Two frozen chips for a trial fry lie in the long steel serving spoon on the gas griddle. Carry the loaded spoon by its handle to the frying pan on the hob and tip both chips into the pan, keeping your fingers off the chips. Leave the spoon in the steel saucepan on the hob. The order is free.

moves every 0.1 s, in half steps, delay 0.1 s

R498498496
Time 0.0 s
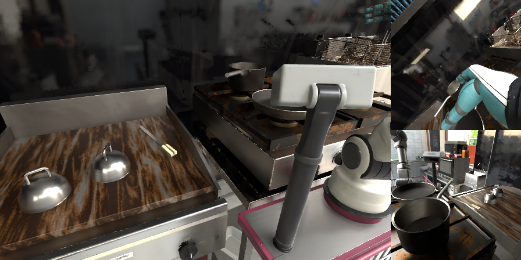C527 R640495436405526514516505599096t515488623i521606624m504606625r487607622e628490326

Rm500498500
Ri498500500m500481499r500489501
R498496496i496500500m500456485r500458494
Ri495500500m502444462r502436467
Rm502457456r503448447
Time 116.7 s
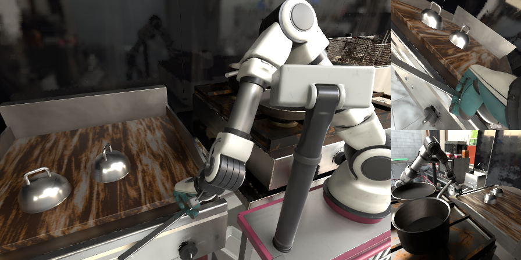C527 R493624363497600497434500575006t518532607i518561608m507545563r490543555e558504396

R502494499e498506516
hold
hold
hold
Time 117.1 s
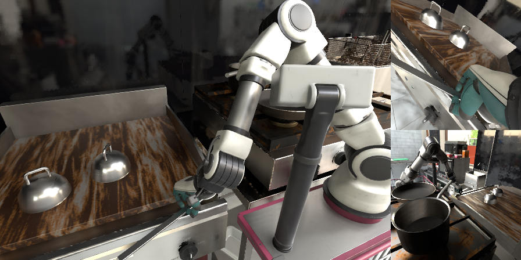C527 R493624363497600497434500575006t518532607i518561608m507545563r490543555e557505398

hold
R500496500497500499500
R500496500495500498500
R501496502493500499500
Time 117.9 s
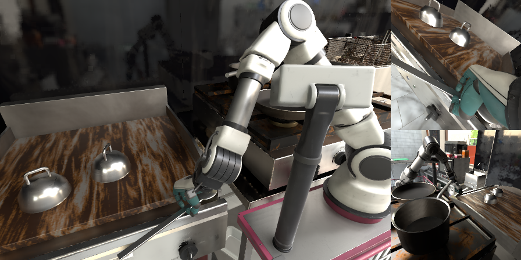C527 R493624364499600491435506576006t518532607i518561608m507545563r490543555e559505401

R495496498497500499500
R489496494496498500500
R484496494495496498500
R480496493497496497500
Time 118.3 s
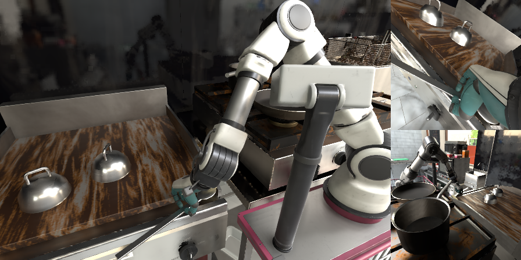C527 R492624363500599488435509575006t518532607i518561608m507545563r490543555e558505402

R481496495497498499500
R482496499
R483496505500504500500
R482496510503508501500
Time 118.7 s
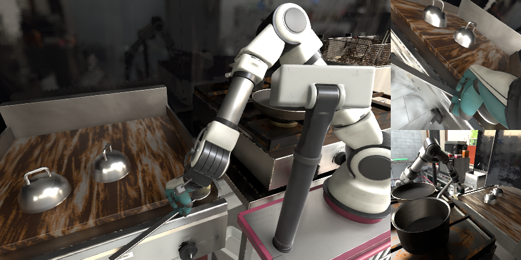C527 R487623363501599486434511574006t518532607i518561608m507545563r490543555e557507403

R483496511503510503500
R484496513506510504500
R486498514505510502500
R486498512505510502500
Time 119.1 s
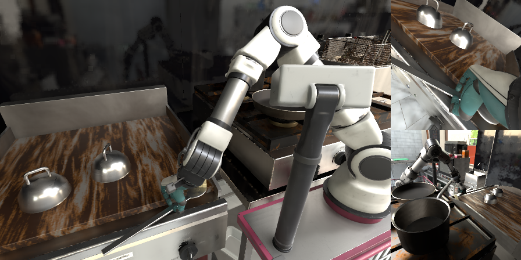C527 R483623366499599489439508579006t518532607i518561608m507545563r490543555e555508402

R485498515505510502500
R486496512505510502500
R486496512503508503500
R490496508503506503500
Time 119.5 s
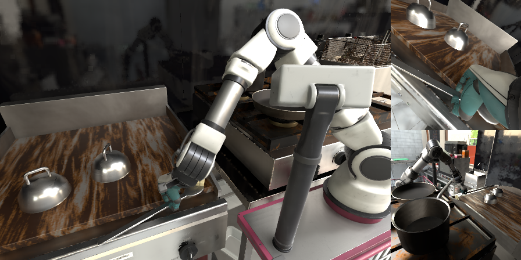C527 R480623369497600492444505583006t518532607i518561608m507545563r490543555e553510401

R493496505503504501500
hold
R500498500
hold
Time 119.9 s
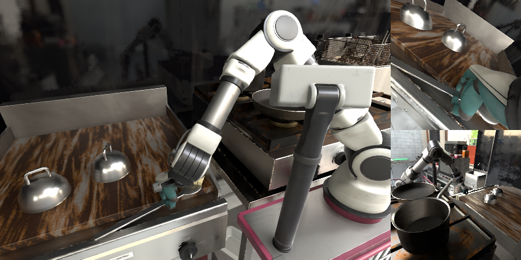C527 R478623370496600494447503585006t518532607i518561608m507545563r490543555e552510401

hold
hold
R502496499
hold
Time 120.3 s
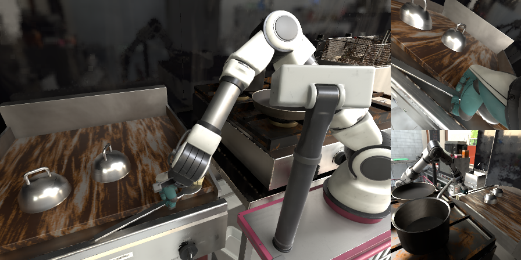C527 R478623370496600494447503585006t518532607i518561608m507545563r490543555e552510401

R500496500
R498496501499502503500
R495498504495502504500
R494498507495502504500
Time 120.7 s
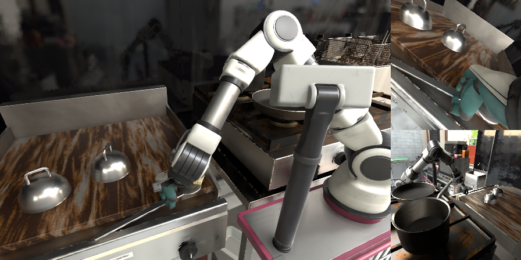C527 R478623371495600493447503585006t518532607i518561608m507545563r490543555e552510401

R490498508494502502500
R489496509493504505500e501506519
R489496511493504505500
R489494511495506504500
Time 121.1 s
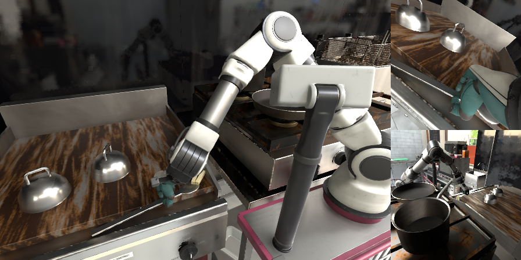C527 R475623372493599489449506586006t518532607i518561608m507545563r490543555e552511403

R487494510494506502500
R488494512494506502500
R488494514495508504500
R488494514497508503500
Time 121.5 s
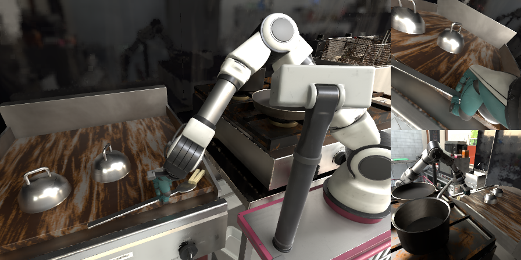C527 R472623375489598485453508588006t518532607i518560608m507545563r490543555e553512406

R488494514499508503500
R489496515501508502500
R488496518501510502500
R489496520501510502500
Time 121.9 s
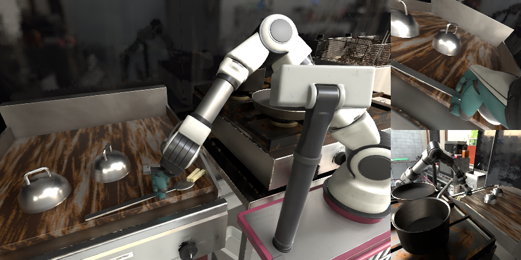C527 R470623378487598485458508590006t518532607i518560608m507545563r490543555e552512407

R491496519502508499500
R491498519502508499500
R491498519501508502500
R491496519501508502500
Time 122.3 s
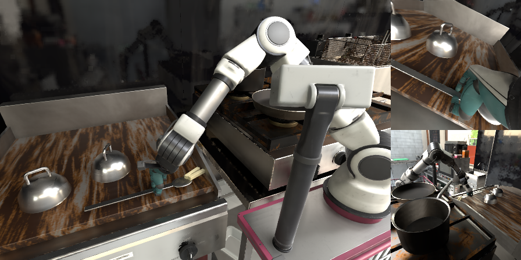C527 R467623383486598486465508593006t518532607i518560608m507545563r490543555e551514407

R491496521503508501500
R493496520
R495496519500504500500
R495496519500504500500
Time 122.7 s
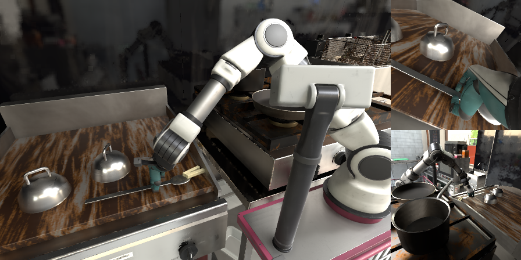C527 R465623387485598488468507595006t518532607i518560608m507545563r490543555e551515408

R495496515500504500500
R498496510e498506510
R502498504501502502500
Rt500509494i502490495
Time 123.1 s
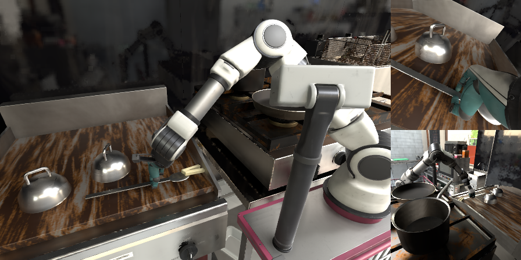C527 R464623391485598488471507595006t518532607i518560608m507545563r490543555e551515409

R501496497
hold
hold
hold
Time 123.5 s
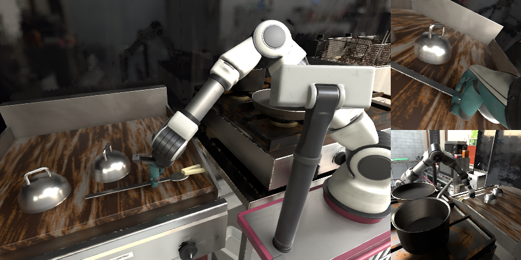C527 R464623391484598488471506596005t517532606i518561608m507545563r490543555e550516409

hold
hold
R502494499501500497500
R499490503501498497500
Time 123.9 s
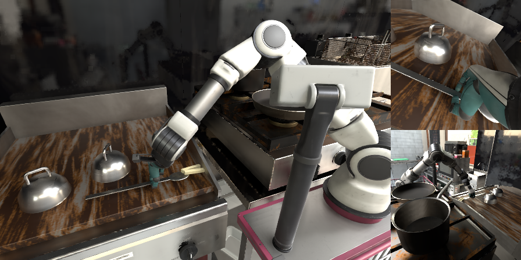C527 R464623391484598489471506596005t517532606i518561608m507545563r490543555e550516409

R497488514501490497500
R496488528501482497500
R497492540501476497500
R498494546500472500500
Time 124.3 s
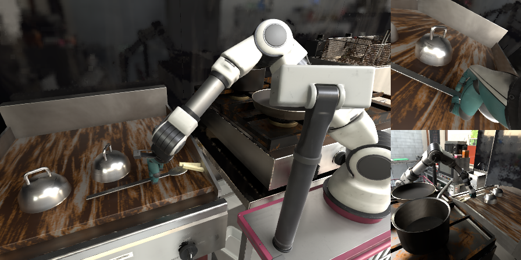C527 R463621395488598488463507593005t517532606i518561608m507545563r490543555e552515411

R501496549501470502500
R504496546501472502500
R505496537500478500500e524500536
R505496522500486500500
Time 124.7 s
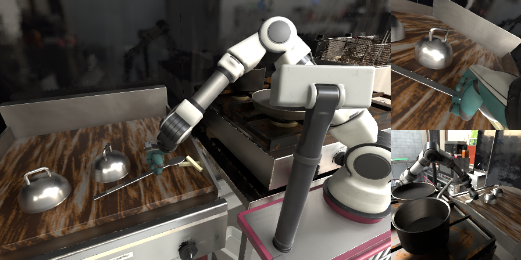C527 R463621406490599486443506582005t517532606i518561608m507545563r490543555e559514421

R503498512
hold
hold
R501496497
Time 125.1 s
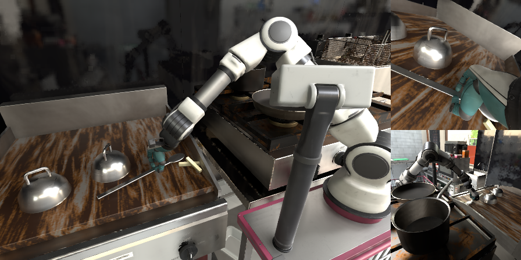C527 R464621408491599486441506581005t517532606i518561608m507545563r490543555e560514422

hold
hold
hold
hold
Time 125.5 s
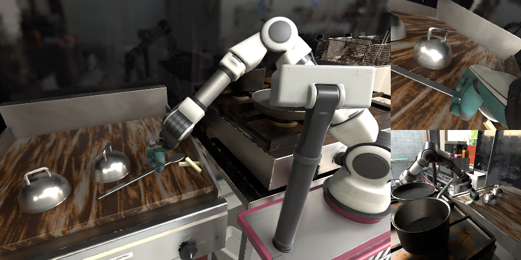C527 R464621408491599486441506581005t517532606i518561608m507545563r490543555e560514422

hold
hold
hold
hold
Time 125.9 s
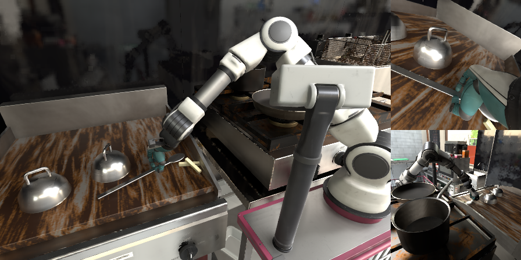C527 R464621408491599486441506581005t517532606i518561608m507545563r490543555e560514422

hold
hold
hold
hold
